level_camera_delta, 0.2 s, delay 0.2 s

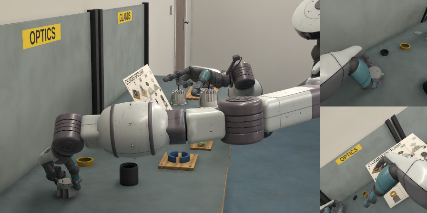R 78 355 1906, -72 31 -63, -69 -21 69, 86, tips 21 -14 152, 22 129 153, 9 55 97. L -273 561 1447, 22 91 36, 86 0 -51, 32, tips 22 -21 153, 21 -93 154, 9 -54 81. Base. Camera 600, 0 22 97, 100 -1 0

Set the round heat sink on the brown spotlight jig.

R508514502505497494483t500510501i500482501m500500496 L506485510500499500486t503465491i505536490m500499498 B500500500
